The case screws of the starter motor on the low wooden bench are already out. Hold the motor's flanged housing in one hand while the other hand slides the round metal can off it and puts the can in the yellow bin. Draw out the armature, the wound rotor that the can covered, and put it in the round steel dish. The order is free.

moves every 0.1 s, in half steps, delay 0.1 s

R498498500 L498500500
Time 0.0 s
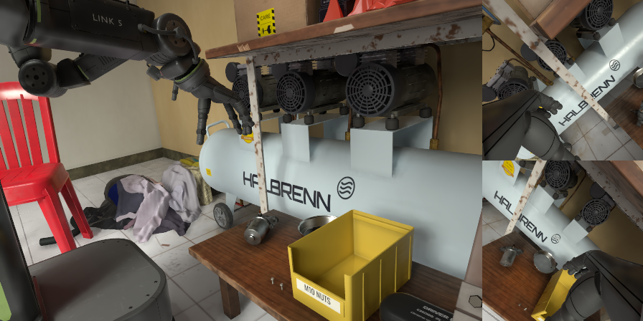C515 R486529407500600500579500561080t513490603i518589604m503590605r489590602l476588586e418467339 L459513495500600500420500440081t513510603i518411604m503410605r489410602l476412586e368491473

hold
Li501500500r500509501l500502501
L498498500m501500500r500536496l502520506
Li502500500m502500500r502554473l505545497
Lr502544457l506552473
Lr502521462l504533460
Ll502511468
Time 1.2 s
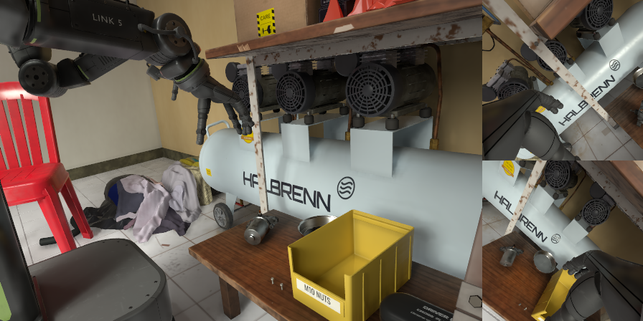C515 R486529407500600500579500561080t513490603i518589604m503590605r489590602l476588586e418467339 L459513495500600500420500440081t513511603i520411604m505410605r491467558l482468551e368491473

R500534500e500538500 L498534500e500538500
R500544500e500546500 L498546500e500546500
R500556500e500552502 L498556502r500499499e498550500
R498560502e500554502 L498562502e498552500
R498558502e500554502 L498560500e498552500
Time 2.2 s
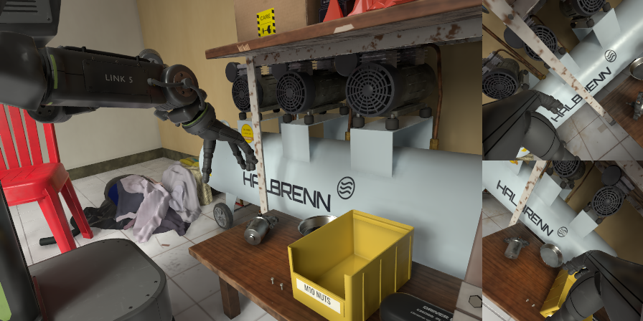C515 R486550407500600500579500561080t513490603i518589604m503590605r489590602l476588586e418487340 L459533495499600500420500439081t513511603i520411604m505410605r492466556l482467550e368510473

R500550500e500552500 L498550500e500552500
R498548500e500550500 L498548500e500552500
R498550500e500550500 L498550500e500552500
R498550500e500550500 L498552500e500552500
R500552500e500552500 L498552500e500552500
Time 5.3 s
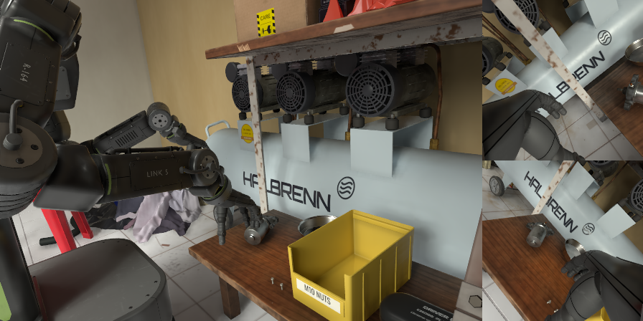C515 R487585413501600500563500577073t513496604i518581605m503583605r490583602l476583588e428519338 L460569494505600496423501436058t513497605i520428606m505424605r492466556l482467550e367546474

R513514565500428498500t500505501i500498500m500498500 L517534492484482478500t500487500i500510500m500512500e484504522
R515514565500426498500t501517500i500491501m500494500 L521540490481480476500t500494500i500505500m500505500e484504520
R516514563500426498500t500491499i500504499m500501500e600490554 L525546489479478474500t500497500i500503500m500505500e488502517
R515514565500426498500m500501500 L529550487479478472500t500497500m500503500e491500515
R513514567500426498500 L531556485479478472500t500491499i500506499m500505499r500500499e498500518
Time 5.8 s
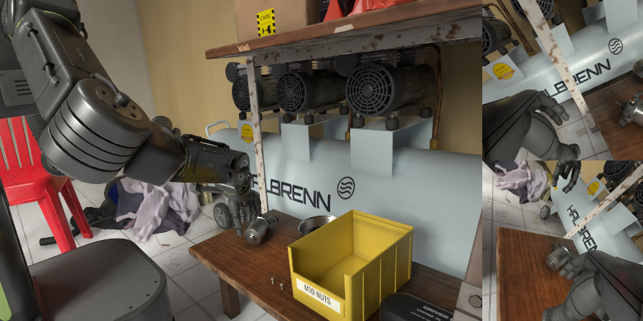C515 R490589427502600499515500599059t513507606i518576606m503580605r490581602l476582589e454513344 L465577492523596485434504425035t513485605i520438606m505437605r492466556l482467550e364547478

R511514569502426500500 L532560483479478472500t500499500i500501500m500501500r500500499e504500522
R511512567502424500500 L536562480479478474500t499500500r501500500e514498523
R509512567502424498500 L538564482481480476500t500502500r500500501e524496518
R509512565502424498500 L538562482482482478500e531494507
R509514565502426498500 L536562482484484480500e538492502
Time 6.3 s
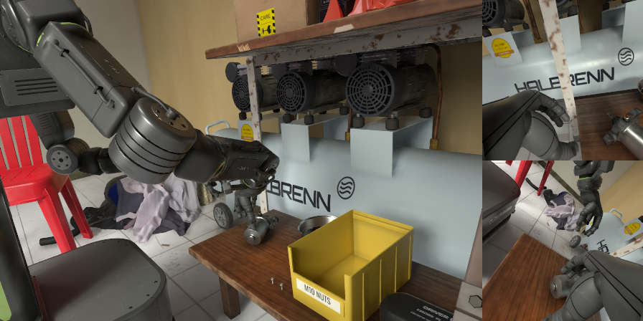C515 R493592442503600501460500592069t513499605i518580605m503581605r490581602l476582589e464521362 L474590488543587477448504415030t513482604i520440606m505439605r492466556l482467550e366546482

R509514565502426498500 L534556482486486481500e542490500
R507512564502428498500 L532552483488488485500e544490499
R504512560502430498500e538490617 L527544485491490487500e542488502
R506510554502438498500e540478611 L523536488491492491500e541488504
R506508542500450498500e534472593 L517526490493494493500e533490505
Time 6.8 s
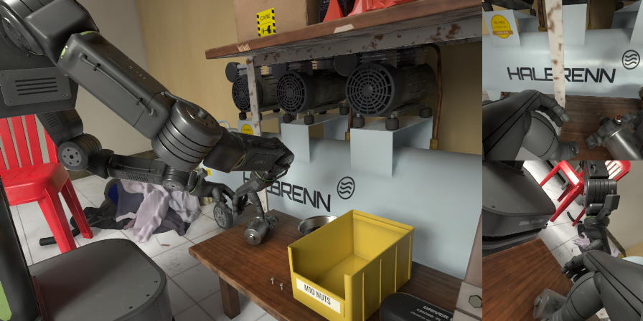C515 R494596455502600504419499558069t513498605i518580605m503581605r490581602l476582589e472525386 L481602484556579474457501410030t513482604i520440606m505439605r492466556l482467550e375544483

R505504530500464498500e523478570 L512518495495494494500e526492503
R502502516500480498500e512486541 L508508497
L502504498
hold
hold
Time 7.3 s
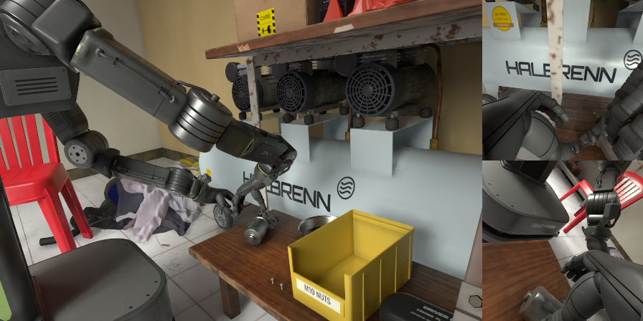C515 R495597460502600505408500540069t513498605i518580605m503581605r490581602l476582589e477520400 L484605483559576474460500408030t513482604i520440606m505439605r492466556l482467550e380543483

hold
hold
hold
L498496500
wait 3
R498496500
hold
Re504506496 Le494512505
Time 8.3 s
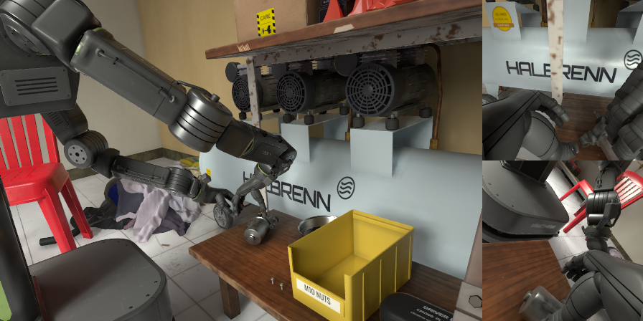C515 R495597460502600505408500540069t513498605i518580605m503581605r490581602l476582589e477520400 L483605483559577474460500408030t513482604i520440606m505439605r492466556l482467550e379543483

Re505514489 L498496500e491522507
Re509520485 Le487534507
Re510524481 Le487540507
R500496500e512528479 Le487546509
Re512532479 L500498502e487550511
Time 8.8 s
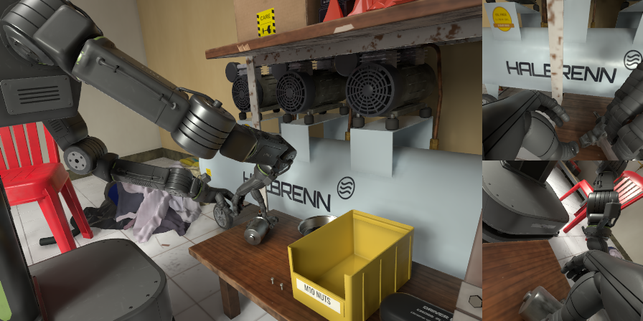C515 R495597460502600505408500540069t513498605i518580605m503581605r490581602l476582589e478523397 L483605483559577474460500408030t513482604i520440606m505439605r492466556l482467550e377548484

Re512534479 Le487552511
Re512534481 Le489554509
Re510534483 Le491552509
Re511534485 Le493550509
Re509532487 Le495548509
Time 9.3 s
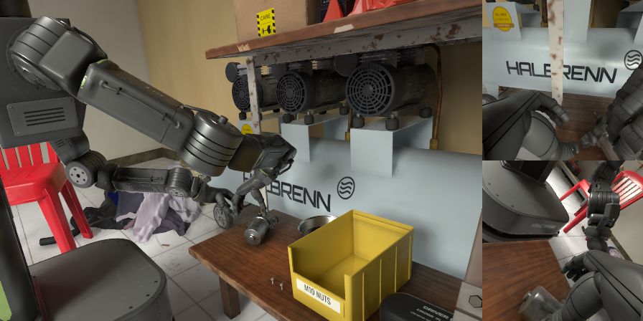C515 R495596460502600505408500540069t513498605i518580605m503581605r490581602l476582589e480530392 L483605484559577474460500408030t513482604i520440606m505439605r492466556l482467550e375559486

R498500500e509528489 L498500500e495544507
Re507524491 Le496536504
Re506520495 Le498528504
R500500500
L500500500
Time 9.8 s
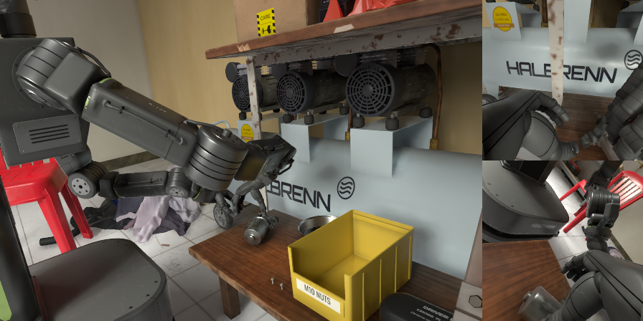C515 R495597460502600505408500540069t513498605i518580605m503581605r490581602l476582589e482536389 L483605483559577474460500408030t513482604i520440606m505439605r492466556l482467550e374568488

hold
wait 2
R498514500t500502500i500498500m500497500r500497500l500499500 L506508497t500499500i500502500m500501500r500500499
R500530500t500508501i500494501l500498501e505500510 L513518493t500494499i500504499m500503499
R500550500500498500500t500500499i500498500m500498500r500498500l500501500e508498517 L525530487500502500500t500499500i500501500m500502500e530496499
R502562500t500506500i500495500m500498500l500499501e508496523 L531538485e541490506
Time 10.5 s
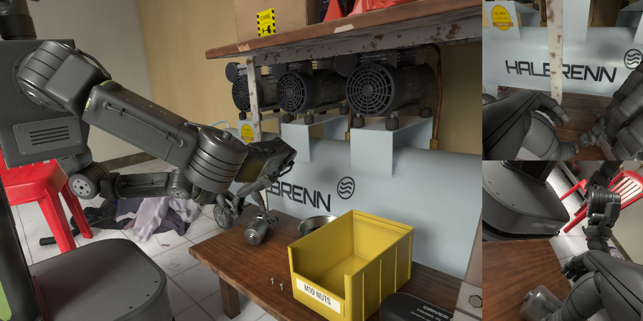C515 R495599460502600505408500540065t513501605i518578605m503579605r490579602l476581589e482537390 L484606483559577474460500408027t513480604i520442605m505440605r492466555l482467550e375568487

R502564500t501518499i500490500m500494500e503500528 L532538483e547484509
R502560500t500501500i500498500m500497500r500497500e497508528 L529536485t500499500i500503500m500502500e547480509
R502550502t500501500i500496500m500495500r500495500l501496501 L525532489t500496500i500506500m500505500e543482506
R498542502t500496500i500496500m500495500r500495500l501496501 L521526492m500505500e536484502
R498528502t500497500i500500499r500495500l500496501 L512516495i500506500m500505500e524490500
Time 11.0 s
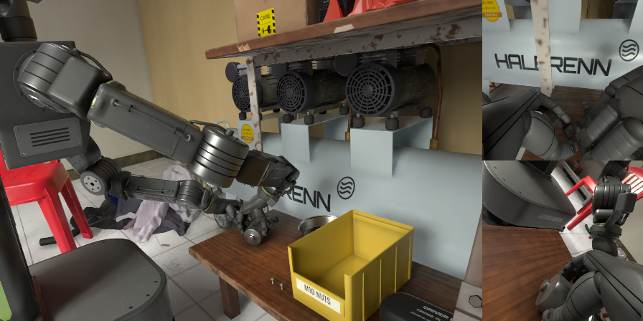C515 R496612460502600505408500539053t513507605i518572606m503574605r490576602l476579590e483537395 L491615480559577474459500409023t513479604i520444606m505443605r492466555l482467550e384566488

Ri500501500m500495500r500495500l500493501 Lt500497501i500506500m500505500
Rm500495500r500495500l500493501 Lm500505500
Rt500498499m500495500r500495500l500494500 L500498500t500496500i500501499m500505500
Rt500498500m500495500r500495500l500495500 Lt500494500m500501500
Rt500499500m500499500r500495500 Lt500494498i500504499m500502499
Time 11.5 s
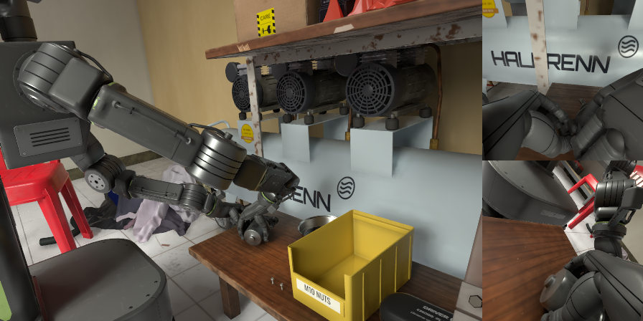C515 R496616461502600505408500539052t513504605i518572605m504566605r490569602l477569592e482539397 L492617479559577474459500409011t513474605i520451606m505450606r492466555l482467550e387564488

Rt501518499i500491499m500496498 Lt502481493i498511497m499508496r500500498l501500499
Rt502538493i499481497m500491497 Lt504469484i497518493m499515491l501500498
Rt504548485i499475495m500487496r500493499l500497500 Lt504467482i496518492m499516491r500500497
Rt503542486m500485496r500491498l500495500 Lt504468483m499516491l500500498
Rt503544482i500473493m501479494 Lt504470485i492515493m499515492r500500498l500500498
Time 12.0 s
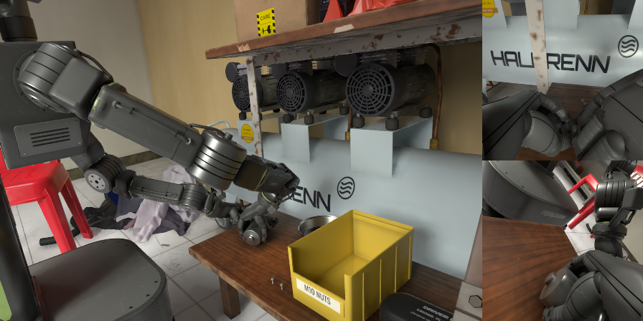C515 R496616461502600505408500539042t514511605i517566605m503566605r489566602l476567592e482539397 L493617479559577474459500409006t513471604i524454605m506452605r492466553l482467548e387564488

Rt502543482r501491498l501494500 L498498500t503474488i494515494m498513494r500500498
Lt503478491i494513495m499511495r500500498l500500498
Rl501494500 Lt503481492i494511495m503509496r500500498
R500496496 L498498500496500500500t503486495i497509496m502507497r500500498l500499498
R497496490 L498498502488500505500t502489497i498508497m501505498r500499498e506494521
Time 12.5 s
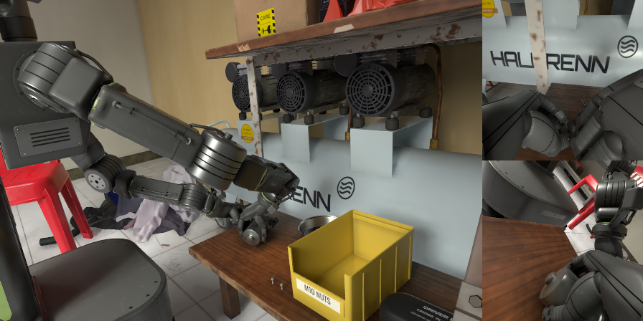C515 R496616461502600505408499539041t515511604i517565605m504564605r490565602l476566591e482539398 L493617479559577474459500409007t512471604i520453606m504451605r492467550l482467545e387564488

R495496486t500544483l501494500 L498498502477500510500l500499498e512488535
R492496483 L499498506469500515500t502486495m499506497r500499499e519482546
R492498483 L501498508466500518500t502485495i499506498m499504498r500499499l500499499e521478550
R490498481 L501498508466500518500t502485496i499504499e523476550
R490496479 L500498504469502515500t503483494i499506497m500505498e520478540
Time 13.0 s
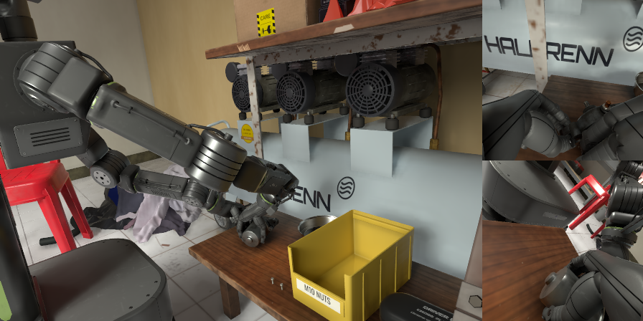C515 R495616458502600505408500539041t515511604i517565605m504564605r489564602l476565591e482539394 L493617479553576462460483410008t513474605i520455605m505452605r492465548l482465543e389562495

R485496473 L500498504475500511500t503481493i498507497m500506497r499499499
R482496464 L500498502483500508500t504482494
R477496456t499545483i500475493l503495500 Lt504481493
R475494448 Lt504479492i498508497m499508497
R472492443 Lt505477491i498509496
